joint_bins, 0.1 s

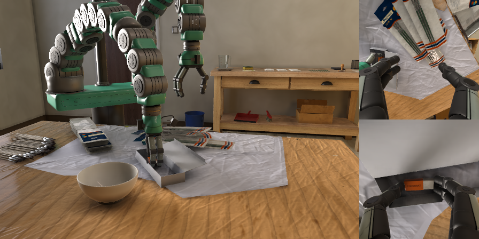R joints -22 21 11 14 -11 20 22, 738 -106 721, 0 0 -100, 97 -24 0, 58, tips 0 -38 145, 12 37 146, -12 37 146. L joints -31 12 18 17 -29 24 -72, 653 103 910, 0 0 -100, 1 100 0, 80, tips 0 50 146, 12 -48 146, -12 -48 147. Camera 1560 -514 1080, -82 51 -24, 53 85 -1

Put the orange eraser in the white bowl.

128 127 128 128 128 129 128 87 128 128 128 128 128 128 128 128 128 128 128 128 128 128 128 128 163 128 128 128 128 128 128 128 128 128
